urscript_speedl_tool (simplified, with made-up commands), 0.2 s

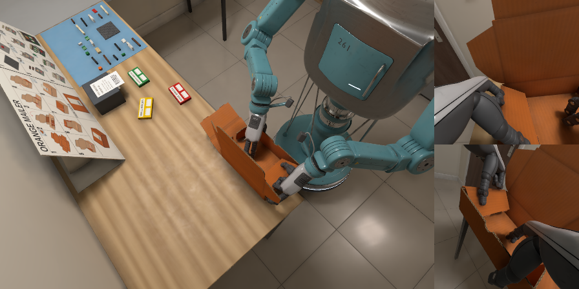R 95 873 435, 14 99 -1, -49 6 -87, 82, tips 15 4 124, 21 101 126, 5 100 122. L 140 841 283, -37 86 33, 51 -11 85, 72, tips 17 13 122, 21 -42 64, 4 -106 125. Base. Camera 892, -5 89 45, 100 6 0

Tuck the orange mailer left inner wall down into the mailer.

right: speedl(in_tool([0.000, 0.000, 0.000, 0.00, 0.00, 0.00]), a=5)
right: rq_move(37)
right: set_thumb([0.000, 0.000, 0.000])
right: set_index([0.000, 0.000, 0.000])
right: set_middle([0.000, 0.000, 0.000])
left: speedl(in_tool([-0.016, -0.016, 0.021, 0.02, -0.07, -0.01]), a=5)
left: rq_move(64)
left: set_thumb([0.000, 0.000, 0.000])
left: set_index([0.000, 0.000, 0.000])
left: set_middle([0.000, 0.000, 0.000])
set_base([0.000, 0.000, 0.00])
